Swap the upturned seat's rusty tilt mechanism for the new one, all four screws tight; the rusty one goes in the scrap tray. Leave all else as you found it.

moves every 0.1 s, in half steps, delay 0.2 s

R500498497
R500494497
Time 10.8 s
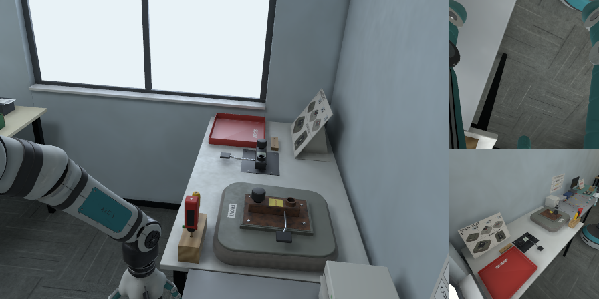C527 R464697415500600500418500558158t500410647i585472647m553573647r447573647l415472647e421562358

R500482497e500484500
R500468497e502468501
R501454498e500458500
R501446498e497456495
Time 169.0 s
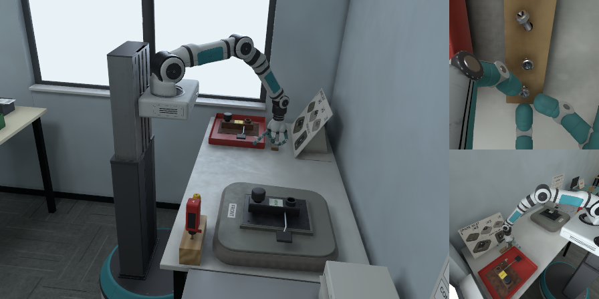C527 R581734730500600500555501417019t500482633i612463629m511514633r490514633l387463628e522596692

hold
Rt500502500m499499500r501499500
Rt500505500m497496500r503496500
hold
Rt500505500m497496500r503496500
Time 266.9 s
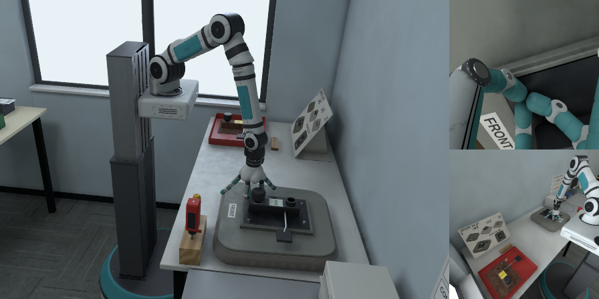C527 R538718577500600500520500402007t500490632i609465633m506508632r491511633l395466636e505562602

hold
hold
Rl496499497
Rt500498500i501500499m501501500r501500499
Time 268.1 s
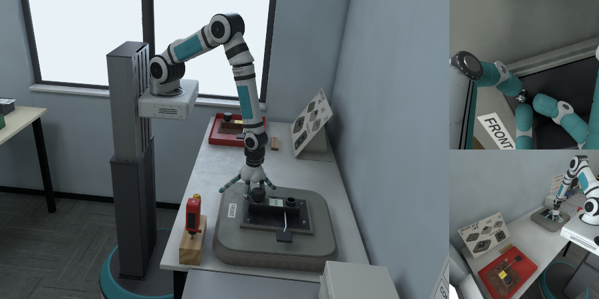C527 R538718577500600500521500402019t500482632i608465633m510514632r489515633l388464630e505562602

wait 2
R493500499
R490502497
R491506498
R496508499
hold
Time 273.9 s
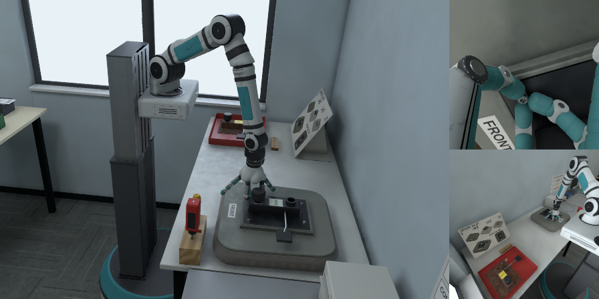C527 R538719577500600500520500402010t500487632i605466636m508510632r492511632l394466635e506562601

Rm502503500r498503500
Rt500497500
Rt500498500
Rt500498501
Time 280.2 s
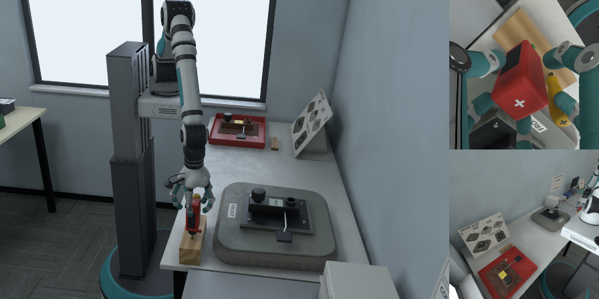C527 R485690516500600501516499599068t500458646i540487646m525534647r475534647l460487646e465552584

R499556502
R499530502497498500500
hold
R499498504
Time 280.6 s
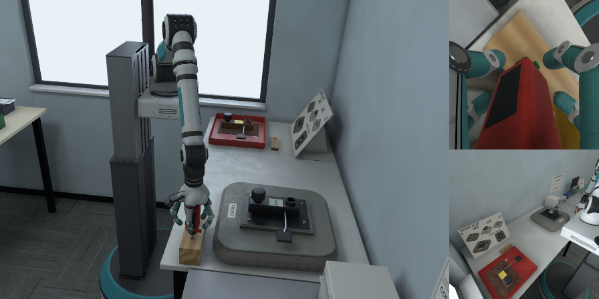C527 R485705516500600501516499599068t500458646i540487646m525534647r475534647l460487646e467561576

hold
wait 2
Rt500503500i497501500m498497500r502497500l503501500
Rt500505500i495501500m497496500r503496500l504501500
Rm497496500r503496500l504501500
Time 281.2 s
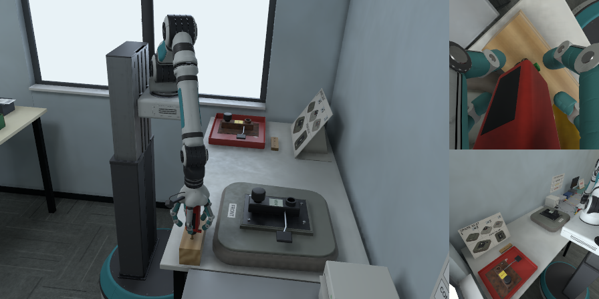C527 R485705516500600500515500599068t500458646i540487646m525534647r475534647l460487646e468562576

Rt500505500i495501500m497496500r503496500l504501500
Rt500505500i496501500m497496500r503496500l504501500
Ri496501500m497496500r503496500l504501500
Rt500504500i496501500m497496500r503496500l504501500
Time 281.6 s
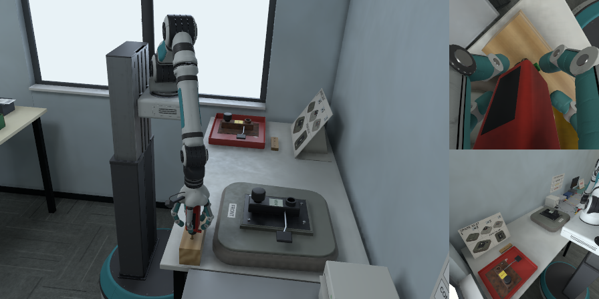C527 R485705516500600500515500599056t500464646i535489646m522529647r478529647l464488646e468562576

Rt500504500i496502500m497496500r503496500l504501500
Rt500504500i496502500m497496500r503496500l504502500
Rt500499500i496502500m497496500r503496500l504502500
Rt500499500i495501500m500500499r501500500l504502500
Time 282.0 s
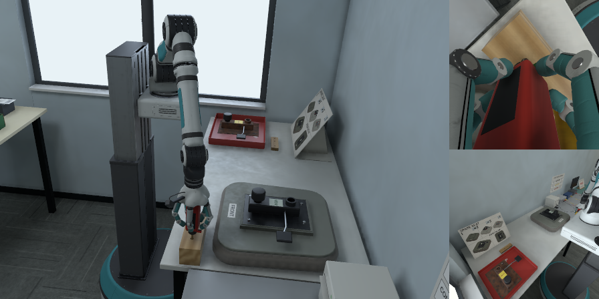C527 R485705516500600500515500599046t500469647i530490646m519525647r482525647l469490646e468562576

Ri498500500r500500499l504501500
Ri500500499m500501499l504501500
Rt500501500i497501499m499498500r502497499l501500500
Rt500513494i481506491m489484492r512484491l517505491
Rt500525488i466511480m480472481r521471480l531510480
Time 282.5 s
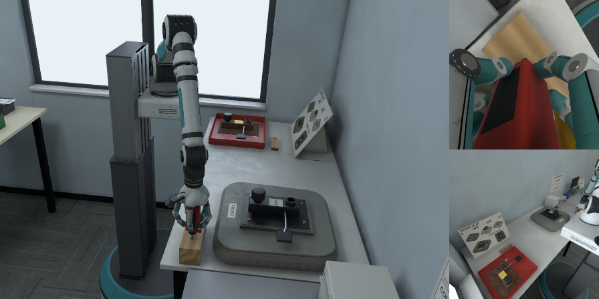C527 R485705516500600500515500599047t500468647i529491647m518525646r482525647l473492647e468562576

Rt500531481i458513469m475466470r525465469l540512469
Rt500530482m477467472r523466471l539512471
R500482500
R500458500m479467473l538511471
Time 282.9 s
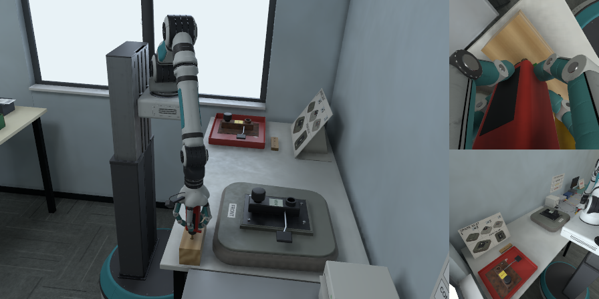C527 R485705516500600500515500599038t500471646i526493646m514522645r486522645l475493645e468562576

R499436502i460511470m480467473
R499424502
R500420503
R505424504
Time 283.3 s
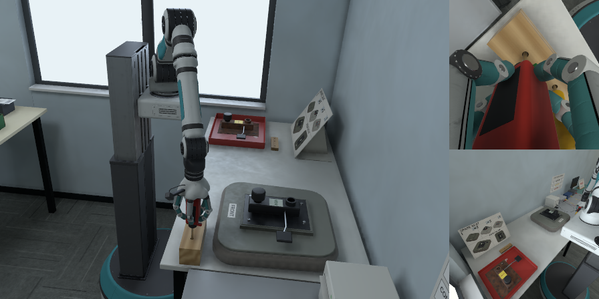C527 R485696516500600500515500599038t500471645i526493646m514522645r486522645l475493645e467557579

R525434514
R555446528r521466471l538510471
R581458540
R597470546
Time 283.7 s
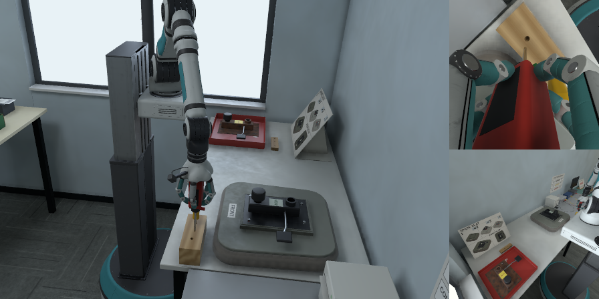C527 R489682518500600500515500599038t500471645i526492646m514522645r486522645l475493645e466549587

R603482551
R603490551i459511469m481467473r520466472
R602496550
R602500550
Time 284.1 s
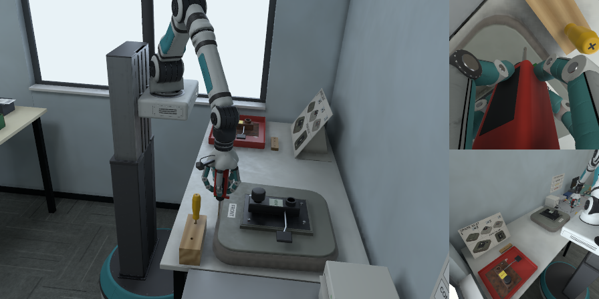C527 R510677527500600500515500599038t500471646i526492646m514522645r486522645l475493645e474545594

R590506545
R567514536
R537514521
R513504509m482466473
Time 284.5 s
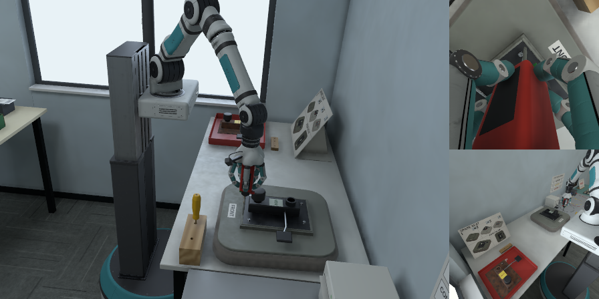C527 R531678537500600500515500599038t500471646i526492646m514522645r485522645l475493645e483547598

hold
hold
hold
R499508504497502497500r519466472
